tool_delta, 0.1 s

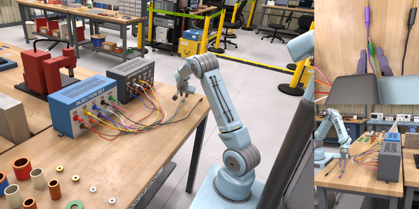R 202 670 1312, 16 87 47, 94 1 -33, 22. Camera 1596, 3 50 87, 100 -6 0

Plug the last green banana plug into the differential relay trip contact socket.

R499500501501500499500
